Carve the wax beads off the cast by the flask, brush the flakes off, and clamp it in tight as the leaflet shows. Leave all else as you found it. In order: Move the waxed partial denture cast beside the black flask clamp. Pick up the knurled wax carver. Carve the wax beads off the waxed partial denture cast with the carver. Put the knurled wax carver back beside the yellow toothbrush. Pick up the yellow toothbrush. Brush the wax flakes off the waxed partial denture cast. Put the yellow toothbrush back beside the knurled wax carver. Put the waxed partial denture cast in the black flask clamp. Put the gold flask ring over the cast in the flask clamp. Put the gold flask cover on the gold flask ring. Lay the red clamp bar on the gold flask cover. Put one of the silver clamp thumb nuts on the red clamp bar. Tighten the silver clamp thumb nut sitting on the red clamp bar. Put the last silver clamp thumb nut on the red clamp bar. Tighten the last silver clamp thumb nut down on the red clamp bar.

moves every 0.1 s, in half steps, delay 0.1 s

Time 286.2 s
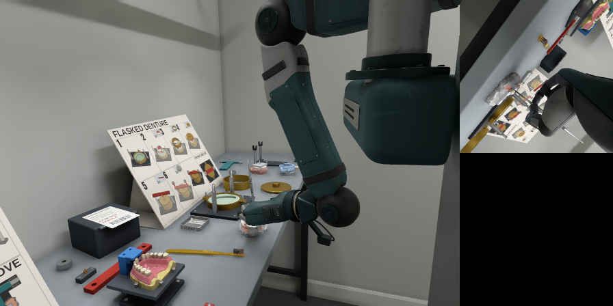C512 R510570422481521596404516478000t519536606i520551608m506545563e525465398

R494502508481500477500
R496500504489500485500
hold
R500500500
hold
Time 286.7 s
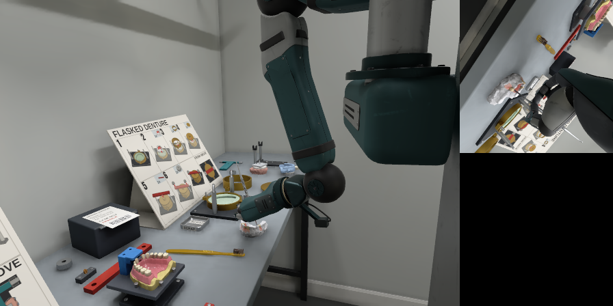C512 R509571424485532593407526475000t519536606i520551608m506545563e526457397

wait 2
R502502500
hold
R500502498
R500502498
hold
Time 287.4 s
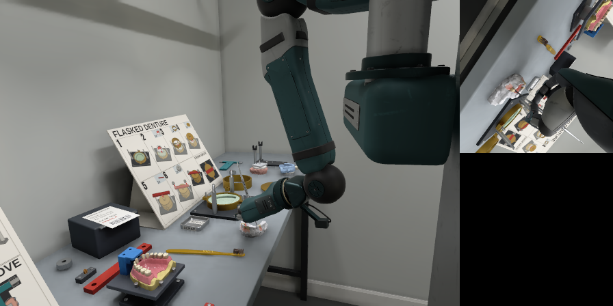C512 R509572423484532593407526475000t519536606i520551608m506545563e526458397

R500502500
hold
hold
R502500500
hold
R504500498502502506500
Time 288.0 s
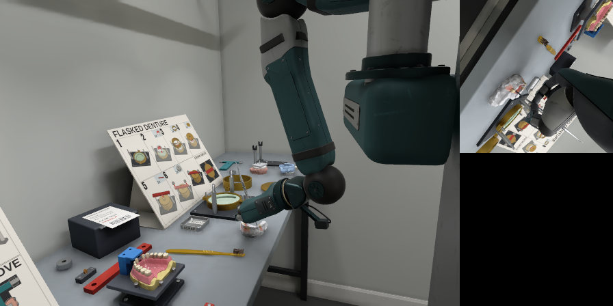C512 R509572424485532593407526476000t519536606i520551608m506545563e526458398

R506500496505502514500
R508500496507504516500
R508500498507504516500
R508502498507502516500
R506502498507502516500
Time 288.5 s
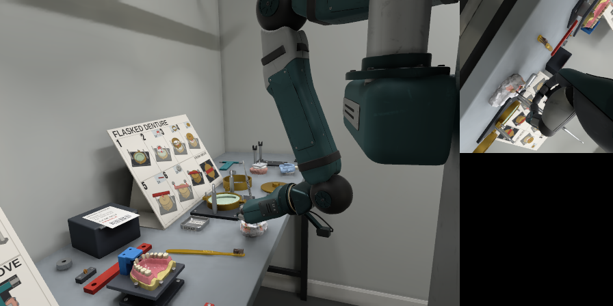C512 R511571423483526595403516479000t518536606i520551608m506545563e526466399

R504502498507502512500
R504502498505500510500
hold
R502500498500500502500
hold
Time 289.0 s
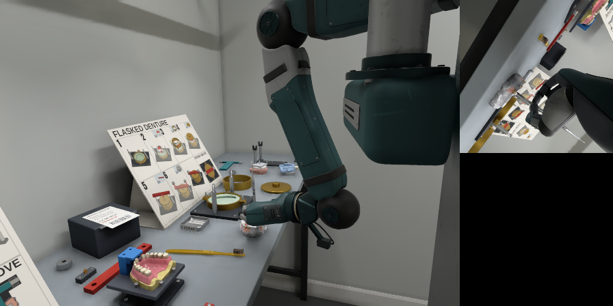C512 R511572423482520596402508481000t519536606i520551608m506545563e526471399

R500500500
hold
hold
R500496500
R500492500500500498500
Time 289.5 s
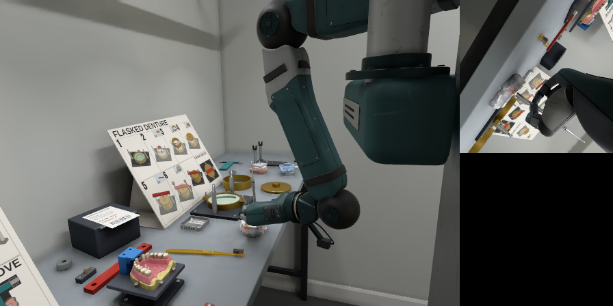C512 R511572423482521596402508481000t519536606i520551608m506545563e526471399

R498494504495500488500
R493498510487498477500
R493498512486498471500
R493500510486496471500
R498500504491498481500
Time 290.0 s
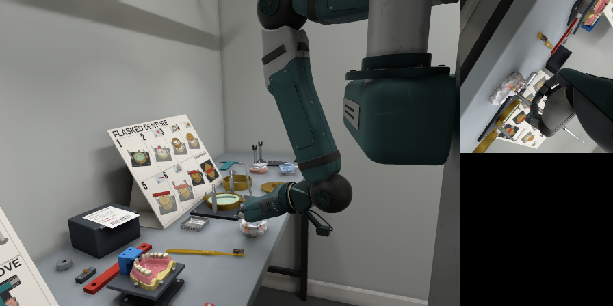C512 R510571425485531594405522478000t519536606i520551608m506545563e527458398

Rt500509495
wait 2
R500500502
hold
R500502502
hold
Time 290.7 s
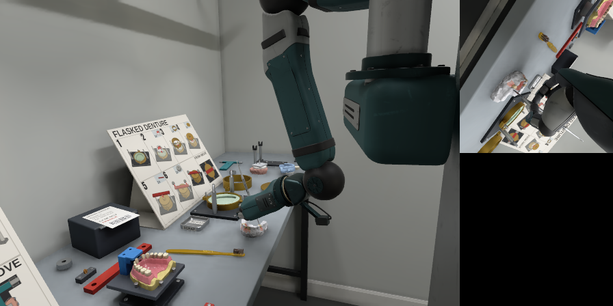C512 R510571425487534593407527477000t518536606i520551608m506545563e527456398

R500502500
R502502500
hold
hold
hold
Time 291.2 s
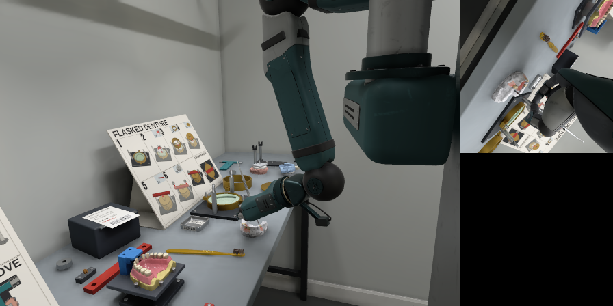C512 R510572425487534593406527477000t518536606i520551608m506545563e527457399

R500502500
hold
R502502498
R502502498
hold
hold
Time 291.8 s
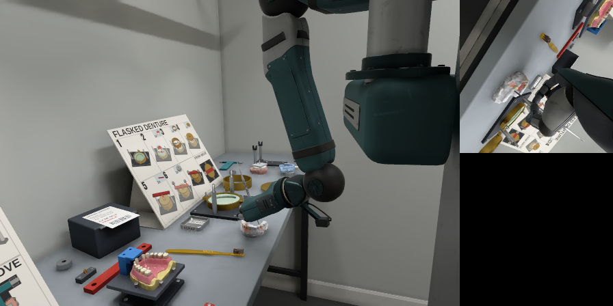C512 R510572425487534593406527477000t518536606i520551608m506545563e527457399

R504500498504502508500
R508500496507502514500
R508500494511502519500
R508500494511502519500
R508500496511502519500
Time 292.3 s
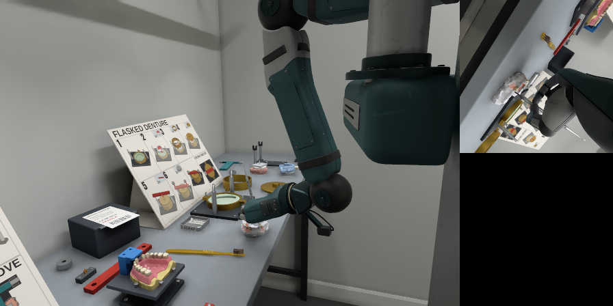C512 R512572424485526595403517480000t518536606i520551608m506545563e527465399

R506500498509502517500
R504500498507502512500
R504500498507500510500
hold
R502500498502500502500
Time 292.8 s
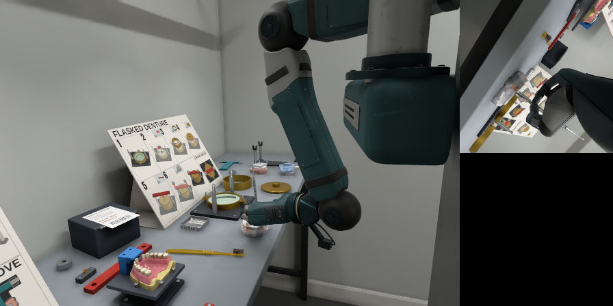C512 R513572424484518597402507482000t518536606i520551608m506545563e527473400

hold
R500500500
hold
hold
R498494502498500496500
R494488502496498492500
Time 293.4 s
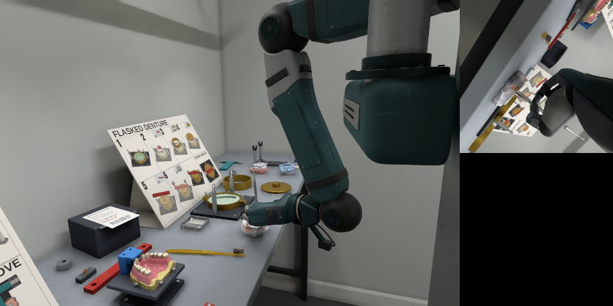C512 R513572424484518597402507482000t518536606i520551608m506545563e527472400

R492482500495498490500
R492478498495498490500
R492480496496498492500
R492482492496496494500
R495482490498496494500
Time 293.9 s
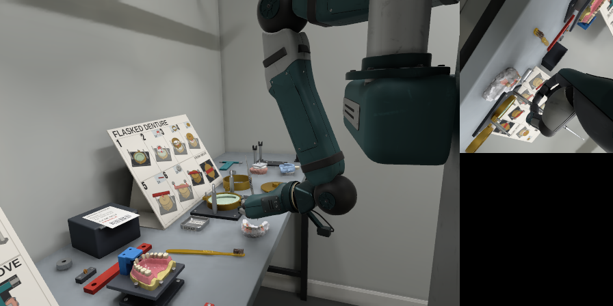C512 R511567423483523596403515479000t518536606i520551608m506545563e526462398

R495484490498496494500
R493488488498496496500
R493490488496496496500
R495490486498496496500
R495490486498496496500
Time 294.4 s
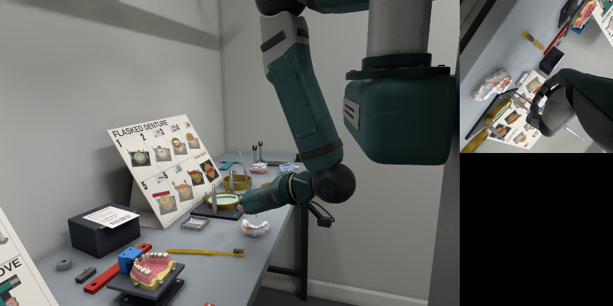C512 R509564420481526594405519475000t518536606i520551608m506545563e525456396

hold
R498498498
R500500500500500498500
hold
R500500500500500500500
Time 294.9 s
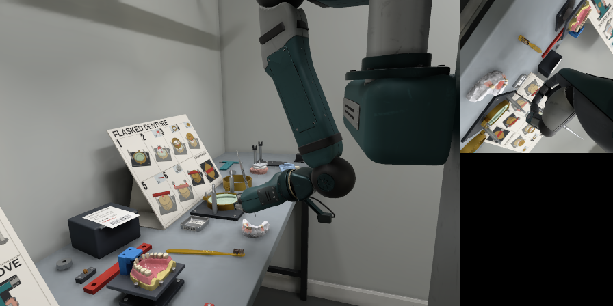C512 R508563419480527594406521473000t518536606i520551608m506545563e524454395

R500498500
R500490500e500492500
R500474500e500476500
R500458500e500460500
R502450500e500450500
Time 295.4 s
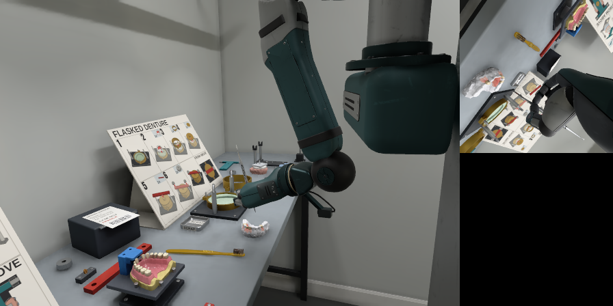C512 R508558419480527594406521473000t518536606i520551608m506545563e524449395

R500448500e500450500
R500456500e500456500
R500468500e498470502
hold
hold
